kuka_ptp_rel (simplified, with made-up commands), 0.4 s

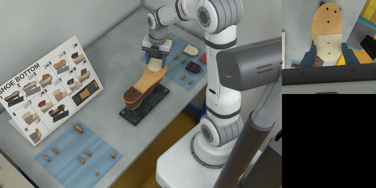R joints 13 15 122 3 47 44, 462 -86 254, -3 5 -100, -87 -50 0, 57. Torso joints 531. Base. Camera -173 576 1272, 44 -40 -80, -67 -74 1

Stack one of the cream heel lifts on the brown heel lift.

PTP_REL {A1 -11.74, A2 -0.03, A3 3.81, A4 -2.08, A5 -5.56, A6 28.86}
GRIP(50.1)
